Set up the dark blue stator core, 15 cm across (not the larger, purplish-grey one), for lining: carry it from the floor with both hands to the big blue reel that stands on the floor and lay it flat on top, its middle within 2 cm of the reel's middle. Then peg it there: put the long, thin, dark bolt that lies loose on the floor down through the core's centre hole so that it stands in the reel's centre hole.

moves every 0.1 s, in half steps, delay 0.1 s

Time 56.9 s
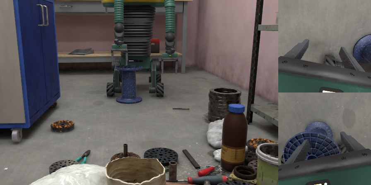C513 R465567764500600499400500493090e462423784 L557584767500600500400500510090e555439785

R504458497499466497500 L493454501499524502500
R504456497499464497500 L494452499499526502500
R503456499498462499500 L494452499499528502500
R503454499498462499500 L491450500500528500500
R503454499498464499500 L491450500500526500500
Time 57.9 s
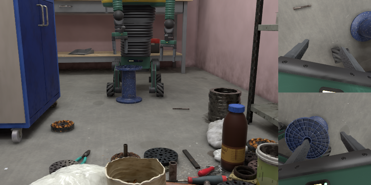C513 R467545762504600499427502431090e457401782 L553560767497600497418499557090e556414779

R508466497499462497500 L485458499499526502500
R510476494499462497500 L477466497499526502500
R514488494499462497500 L468472497499528502500
R518496491498464499500 L461476497499528502500
R521502491498464499500 L456480497497526501500
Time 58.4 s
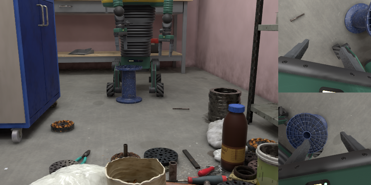C513 R471540760506600499458502409090e455397782 L545551766494600497436498577090e553406779

R522504489498462499500 L454482498498526499500
R519506490499462497500 L454484496500528500500
R521506491499464497500 L454484496499528502500
R521504491498464499500 L455482495499526502500
R522504489498462499500 L454482496499526502500
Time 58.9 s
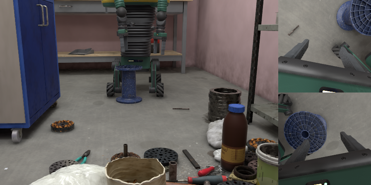C513 R476542757507600501492501400090e454401781 L533547765493600498457499590090e544402778

R521504491499462497500 L456482497499528502500
R519504490497466496500 L458484498497526501500
R518504491496470498500 L463486497497522501500
R513502493498476499500 L471488499499516502500
R509500496500484500500 L480492499499512502500
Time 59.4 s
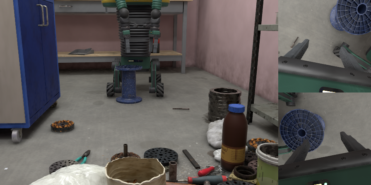C513 R481544755508600502520500402090e453406781 L524544764491600498476500597090e538399778

R504498500500492500500 L489494499
L496496500500502500500
hold
R500498500
hold
hold
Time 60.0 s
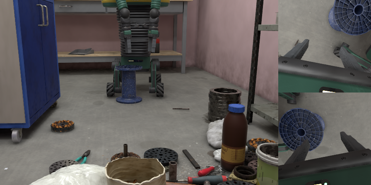C513 R481544754508600502522500402090e452406781 L523544764491600498478500598090e538399779

hold
R499496502
R499494502 L499494502
R499494502
hold
hold
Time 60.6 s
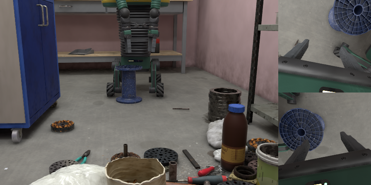C513 R481544755508600502522500402090e452406781 L523543764491600498478500598090e538399779

hold
B498504496
B492513485
B484525470
B477537457
B473545448
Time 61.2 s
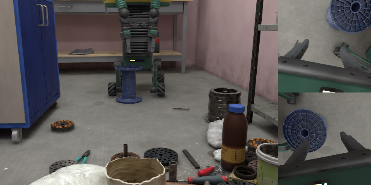C513 R482544764509600501512500401090e455406791 L524543769492600499488500599090e540399781

B471549443
L502498501 B471549443
B473545447
B477538455
B482528467
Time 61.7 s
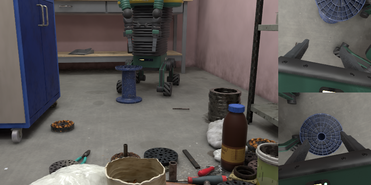C513 R487543781508600500492500400090e466406813 L529543777491600501508500600090e547399786

B490515481
B497506493
B502506497
B504514495
B505524491
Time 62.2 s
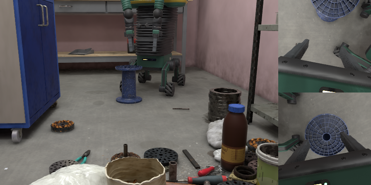C513 R487544781509600499489500401090e469406815 L530543777492600501511500599090e549399786

B506533487
B507540483
B509546480
B511551477
B512556475
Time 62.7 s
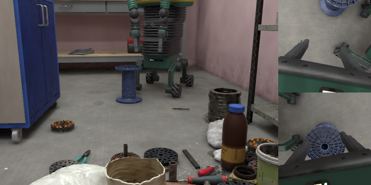C513 R501543772509600499482500402090e485406808 L543543765491600502517500598090e562399772

B512560474
B513564472
B514567471
B515568470
B515567470
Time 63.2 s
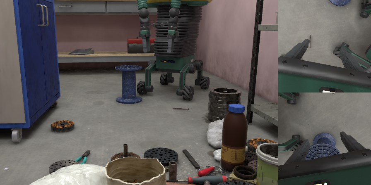C513 R520544755508600498471500404090e506406794 L561543743492600503529500596090e580399750

B514566471
B513565472
B513562473
B513558475
B511553477
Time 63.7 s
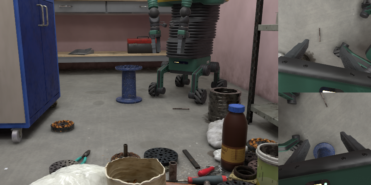C513 R536544738508600497461500408090e526406778 L575543721492600504539500592090e594399727

B510548479
B508541482
B507534485
B505527488
B503519492
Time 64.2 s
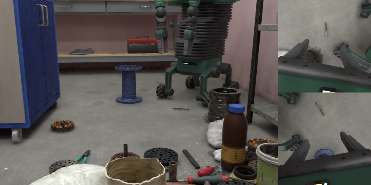C513 R543544728508600497456500410090e537406767 L582544709492600504544500590090e602399712

B502510496
hold
hold
hold
hold
